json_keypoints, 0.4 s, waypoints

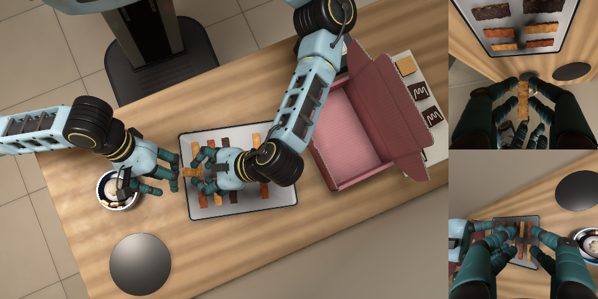R 485 -69 200, 52 30 -80, -14 -89 -43, 20, tips 19 -18 131, 19 18 131, -19 18 131, -19 -18 131. L 491 6 145, -21 -59 -78, 94 -34 -1, 15, tips 19 16 131, 19 -15 131, -19 -16 131, -19 16 131. Base. Camera 572 14 1060, -12 6 -99, 36 93 1
{"right": {"points": [421.8, -105.3, 295.9, 487.6, -51.4, 208.9, 481.9, -87.1, 191.7], "thumb": [18.6, -18.1, 131.3], "index": [18.6, 18.1, 131.3], "middle": [-18.6, 18.0, 131.1], "ring": [-18.6, -17.7, 131.1]}, "left": {"points": [516.7, 76.7, 239.0, 507.5, 0.3, 145.4, 474.6, 11.9, 145.6], "thumb": [18.6, 15.6, 131.1], "index": [18.6, -15.5, 130.8], "middle": [-18.6, -16.0, 131.4], "ring": [-18.6, 16.3, 131.1]}, "base": [0.0, 0.0, 0.000]}

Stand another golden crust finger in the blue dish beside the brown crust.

{"right": {"points": [415.4, -87.0, 300.4, 490.4, -36.9, 218.8, 478.5, -69.2, 198.0], "thumb": [18.6, -17.6, 131.2], "index": [18.6, 18.2, 131.2], "middle": [-18.6, 17.6, 131.0], "ring": [-18.6, -17.0, 131.0]}, "left": {"points": [516.2, 77.1, 238.9, 506.8, 0.0, 145.7, 473.3, 11.8, 146.0], "thumb": [18.6, 16.1, 131.6], "index": [18.6, -16.1, 130.9], "middle": [-18.6, -13.7, 130.1], "ring": [-18.6, 14.2, 130.4]}, "base": [-0.1, 0.1, 0.000]}
